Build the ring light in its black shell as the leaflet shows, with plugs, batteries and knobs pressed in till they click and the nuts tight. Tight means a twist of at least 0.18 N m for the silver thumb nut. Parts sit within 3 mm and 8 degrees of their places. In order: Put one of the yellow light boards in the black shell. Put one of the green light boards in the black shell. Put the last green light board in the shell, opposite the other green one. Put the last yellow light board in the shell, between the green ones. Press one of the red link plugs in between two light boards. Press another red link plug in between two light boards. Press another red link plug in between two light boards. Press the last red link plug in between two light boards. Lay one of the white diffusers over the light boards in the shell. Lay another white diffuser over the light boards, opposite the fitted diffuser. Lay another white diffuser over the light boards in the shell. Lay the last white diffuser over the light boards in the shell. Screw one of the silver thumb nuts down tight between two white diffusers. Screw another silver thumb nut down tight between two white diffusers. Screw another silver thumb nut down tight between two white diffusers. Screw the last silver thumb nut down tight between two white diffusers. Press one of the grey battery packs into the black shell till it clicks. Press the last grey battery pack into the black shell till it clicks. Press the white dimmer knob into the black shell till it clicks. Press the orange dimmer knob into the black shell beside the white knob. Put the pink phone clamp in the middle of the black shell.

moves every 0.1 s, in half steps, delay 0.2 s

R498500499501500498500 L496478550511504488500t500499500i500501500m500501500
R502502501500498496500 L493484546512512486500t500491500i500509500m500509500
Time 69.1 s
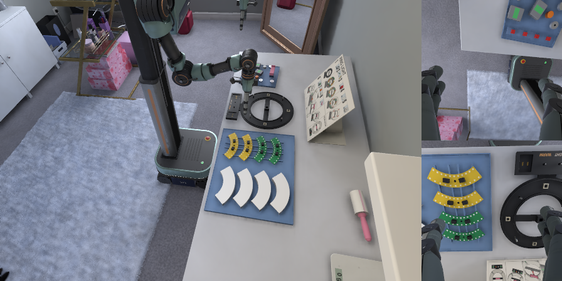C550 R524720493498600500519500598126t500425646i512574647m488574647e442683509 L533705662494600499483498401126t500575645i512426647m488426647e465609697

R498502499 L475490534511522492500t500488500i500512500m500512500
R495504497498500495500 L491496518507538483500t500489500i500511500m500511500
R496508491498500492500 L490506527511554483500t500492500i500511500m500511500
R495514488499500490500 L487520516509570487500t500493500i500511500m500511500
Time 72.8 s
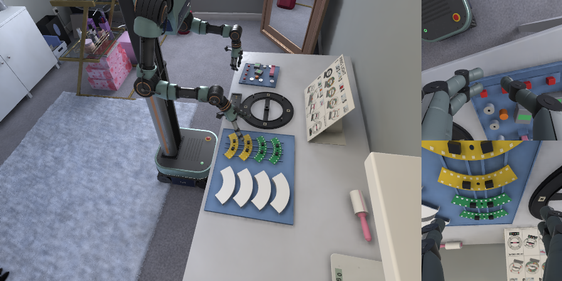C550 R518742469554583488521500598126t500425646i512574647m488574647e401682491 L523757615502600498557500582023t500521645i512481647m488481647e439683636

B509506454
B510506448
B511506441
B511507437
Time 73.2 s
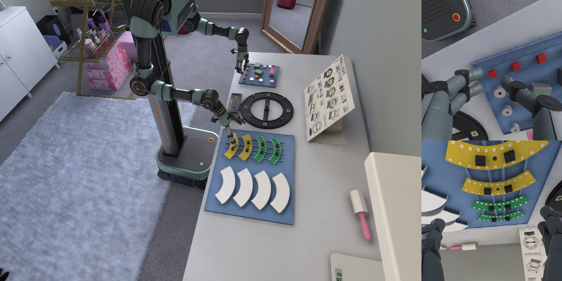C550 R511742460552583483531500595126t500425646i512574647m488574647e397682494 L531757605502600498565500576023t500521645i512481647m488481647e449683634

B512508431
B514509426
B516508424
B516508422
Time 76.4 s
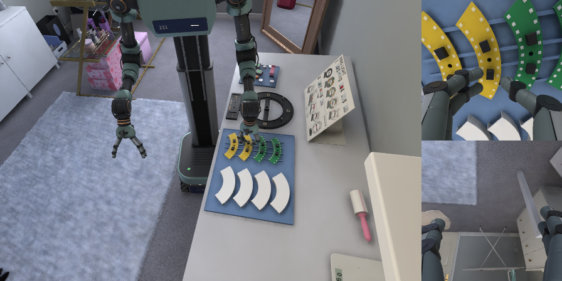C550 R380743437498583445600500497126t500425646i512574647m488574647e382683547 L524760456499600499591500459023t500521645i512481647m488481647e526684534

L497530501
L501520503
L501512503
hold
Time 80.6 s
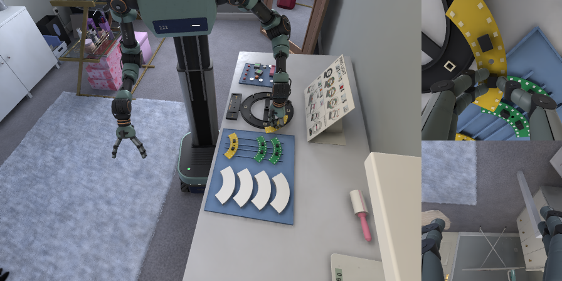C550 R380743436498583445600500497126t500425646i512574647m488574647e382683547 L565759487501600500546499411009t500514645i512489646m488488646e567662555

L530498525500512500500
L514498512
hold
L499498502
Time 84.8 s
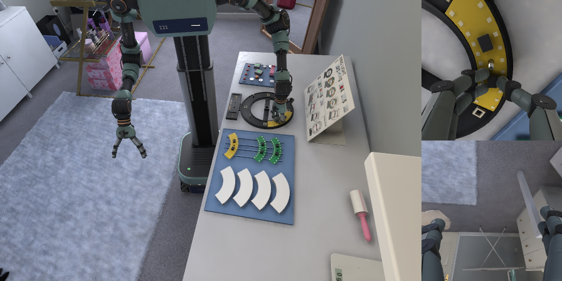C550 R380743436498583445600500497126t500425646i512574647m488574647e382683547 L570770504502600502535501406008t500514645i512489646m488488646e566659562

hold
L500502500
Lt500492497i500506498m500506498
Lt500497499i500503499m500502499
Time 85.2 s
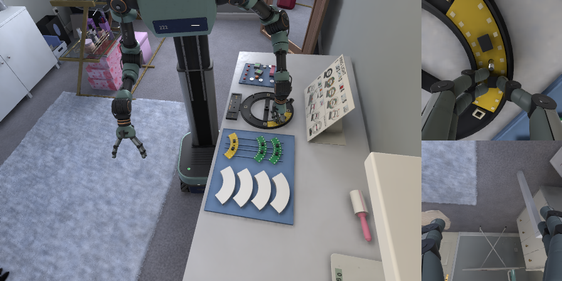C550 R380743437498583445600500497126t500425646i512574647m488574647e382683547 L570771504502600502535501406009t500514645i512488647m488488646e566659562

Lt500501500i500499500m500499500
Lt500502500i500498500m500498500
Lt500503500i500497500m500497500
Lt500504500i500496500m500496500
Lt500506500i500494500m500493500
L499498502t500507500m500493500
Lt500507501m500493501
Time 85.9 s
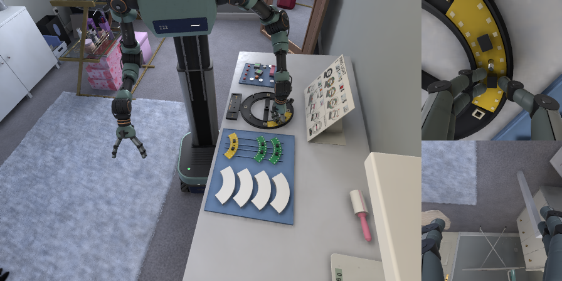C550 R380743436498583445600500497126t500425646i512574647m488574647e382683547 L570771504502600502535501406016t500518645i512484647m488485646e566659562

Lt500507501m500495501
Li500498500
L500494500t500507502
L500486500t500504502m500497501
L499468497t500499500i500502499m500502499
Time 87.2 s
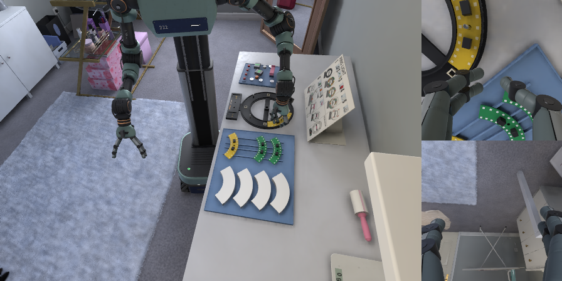C550 R380743436498583445600500497126t500425646i512574647m488574647e382683547 L566758482500600501562501421023t500521646i512481647m488480647e566664549

L478498393498458499500
L480498405498462499500
L483498423498468499500
L488498446498478499500
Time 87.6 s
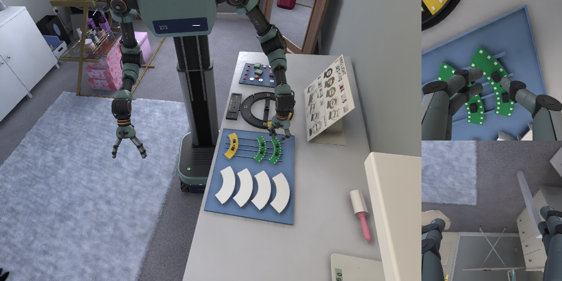C550 R380743436498583445600500497126t500425646i512574647m488574647e382683547 L562758458500600501583501445024t500521646i512480647m488480646e555675531

L492498464497486501500
L498498483
L498498495498498499500
hold
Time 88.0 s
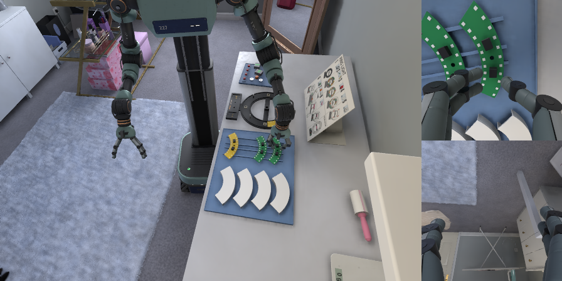C550 R380743436498583445600500497126t500425646i512574647m488574647e382683548 L559758447499600500591501458024t500521646i512480647m488480646e551676523

hold
L501506503500500500500
L501516503
L499526502
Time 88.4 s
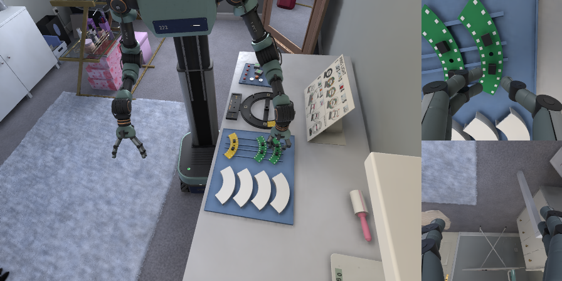C550 R380743436498583445600500497126t500425646i512574647m488574647e382683548 L559758447500600500591500458024t500521646i512480647m488480646e551676523

L499532502
L500532500
L499526502
L501518503
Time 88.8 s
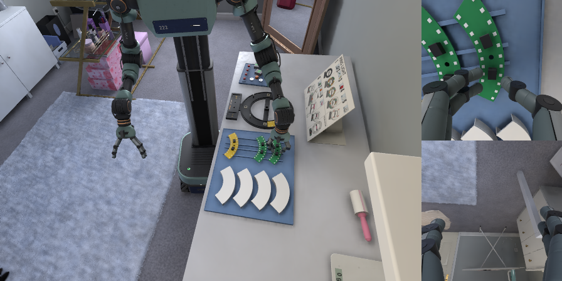C550 R380743436498583445600500497126t500425646i512574647m488574647e382683548 L559763447500600500591500458024t500521646i512480647m488480646e548677521

L499512502
hold
hold
hold
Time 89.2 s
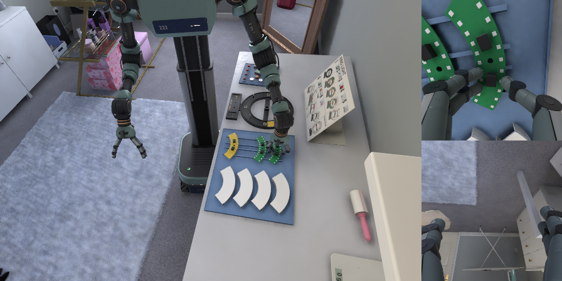C550 R380743436498583445600500497126t500425646i512574647m488574647e382683548 L559768447500600500591500458023t500521646i512480647m488480646e546678519

Lt500496500i500504500m500504500
Lt500495500i500505500
Lt500495500i500505500m500504500
Lt500495500i500505500m500505500
Lt500499500i500505500
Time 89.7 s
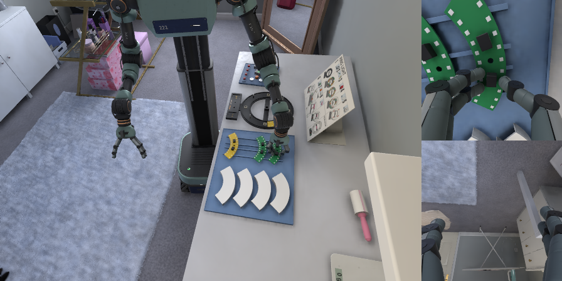C550 R380743436498583445600500497126t500425646i512574647m488574647e382683548 L559768447500600500591500458016t500517646i512484647m488484646e546678519

Li500500499m500505500
Lt500496498i500503498m500501499
Lt500492497i500505498m500504498
Lt500491497i500506498m500504498
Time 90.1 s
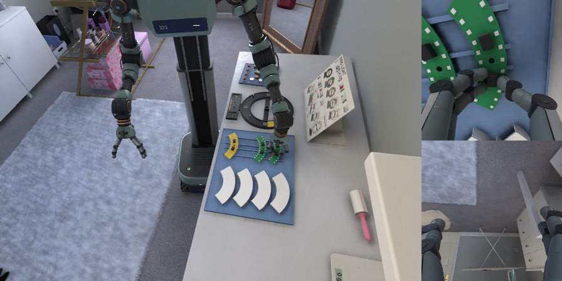C550 R380743436498583445600500497126t500425646i512574647m488574647e382683548 L559768447500600500591500458012t500516646i512486646m488487647e546678519

Lt500493498i500505499
hold
hold
L501490503i500505498
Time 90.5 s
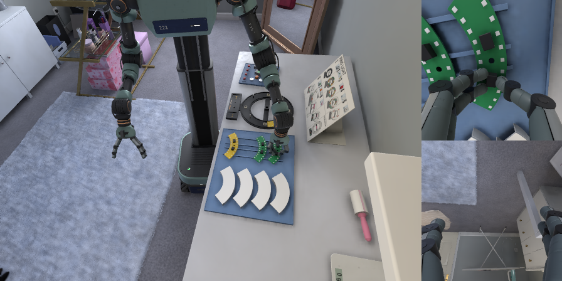C550 R380743436498583445600500497126t500425646i512574647m488574647e382683548 L559768447500600500591500458009t500513645i512487646m488487646e546678519

L501480503
L499462506500498500500
L499450515500494500500
L500454550500480500500
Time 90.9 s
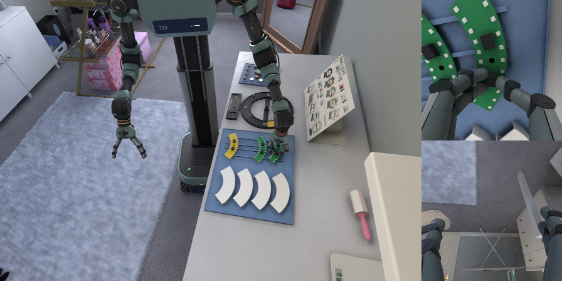C550 R380743436498583445600500497126t500425646i512574647m488574647e382683548 L559764447500600500591500459009t500513645i512487646m488487646e548677521

L499466586500466500500t500493497i500506498m500505498
L498482610500458500500t500492497i500507498m500506498
L498492613499456502500m500507498
L498498601501460503500i500508497
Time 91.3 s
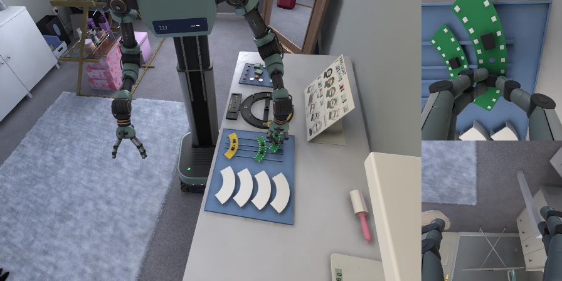C550 R380743436498583445600500497126t500425646i512574647m488574647e382683548 L559757460500600500597499475009t500513645i512487646m488487646e555675533

L498500580502466501500t500492497m500506498
L497500560502476501500t500494498i500505498m500503499
L499498540500484500500
L500498521500492500500
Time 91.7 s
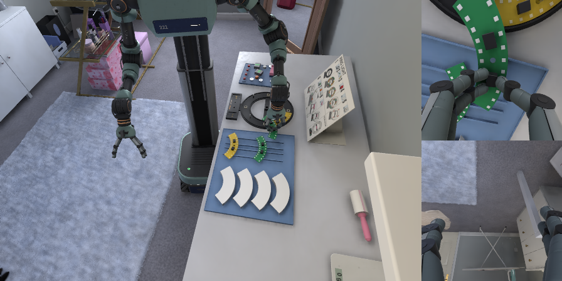C550 R380743437498583445600500497126t500425646i512574647m488574647e382683547 L559757480500600500600500503008t500513645i512488646m488488646e563667551

hold
hold
hold
hold
B493502510
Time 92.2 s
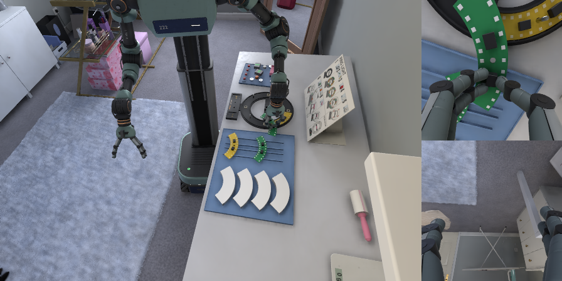C550 R380743436498583445600500497126t500425646i512574647m488574647e382683547 L559757483500600500600500508008t500513645i512488646m488488646e565663555

B481505527
B469508544
B460510556
B457511561
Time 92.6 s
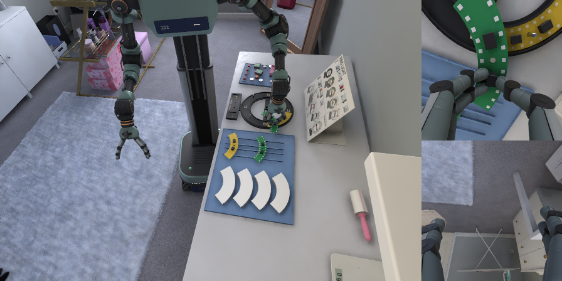C550 R390744437502584445600500504126t500425646i512574647m488574647e384683549 L565757497500600501599500515008t500513645i512488646m488488646e567663570

L500498504 B459511558
B466509549
B477506533
B491502515
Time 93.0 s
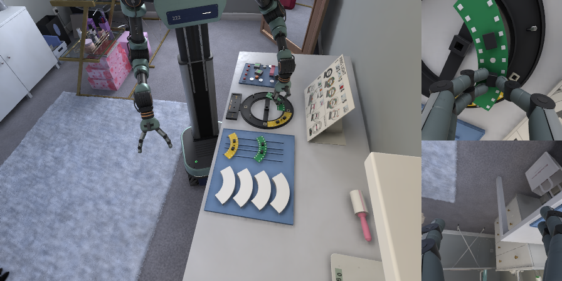C550 R415742447511583446598501520126t500425646i512574647m488574647e391683554 L578757536499600500595501532008t500513645i512488646m488488646e567663605

hold
hold
hold
hold
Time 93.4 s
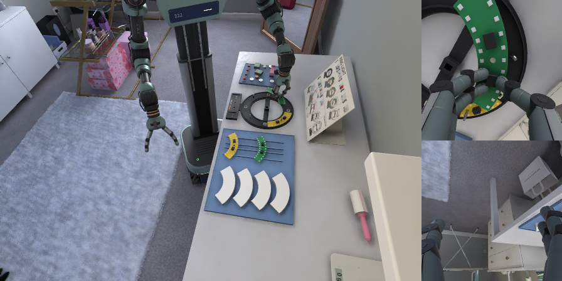C550 R418743447513583446597500523126t500425646i512574647m488574647e391683555 L579757540500600500594500534008t500513645i512488646m488488646e566664610

hold
hold
hold
hold
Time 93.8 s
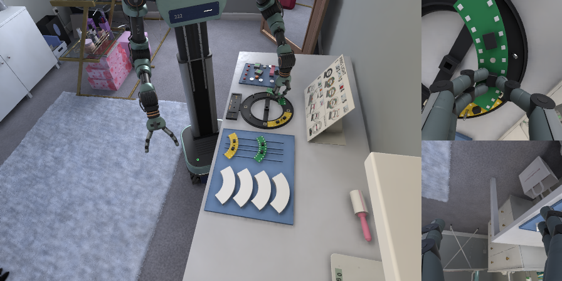C550 R418743447513583446597500523126t500425646i512574647m488574647e391683555 L579757540500600500594500534008t500513645i512488646m488488646e566664610

L499500497500494500500
L500502496502488501500
L501504494502484501500
L503504495502482501500
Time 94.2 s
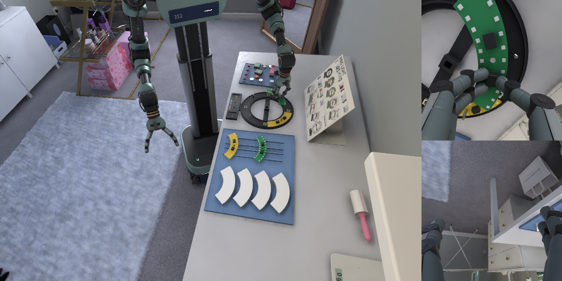C550 R418743447513583446597500523126t500425646i512574647m488574647e391683555 L579757539499600501592500538008t500513645i512488646m488488646e566664609

L502502496502488501500
hold
Li500506498
hold
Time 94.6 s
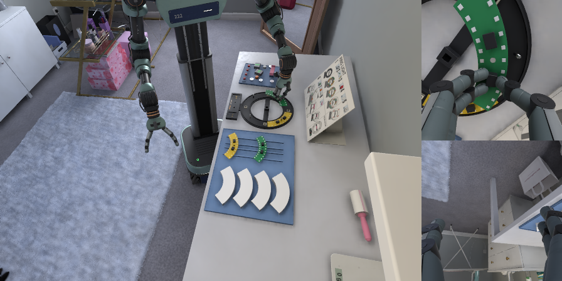C550 R418743447513583446597500523126t500425646i512574647m488574647e391683555 L580758538499600502589500546008t500513645i512488646m488488646e565666608

hold
hold
hold
L501498503
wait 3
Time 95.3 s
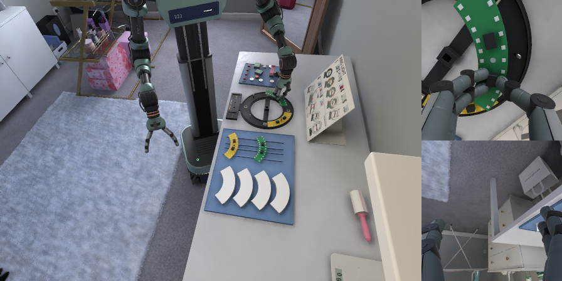C550 R418743447513583446597500523126t500425646i512574647m488574647e391683555 L580758538499600502589500546008t500513645i512488646m488488646e565666608

L506500506501498498500
L515500510
L523502517
L528504520
L529506518
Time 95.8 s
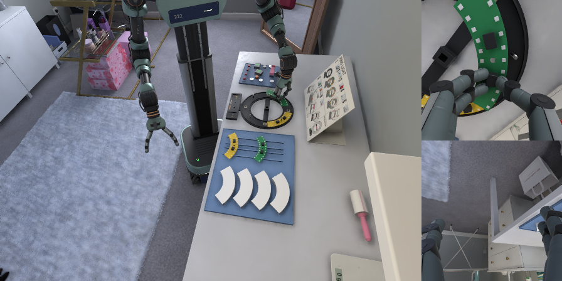C550 R418743447513583446597500523126t500425646i512574647m488574647e391683555 L582759540499600502588499547008t500513645i512488646m488488646e567664608

L527506517
L517508511
L510508507
L504504502500498500500
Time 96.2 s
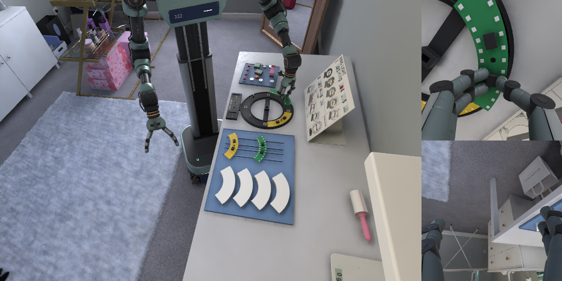C550 R418743447513583446597500523126t500425646i512574647m488574647e391683555 L588760543499600502589500547008t500513645i512488646m488488646e570662608

hold
hold
hold
L497500501
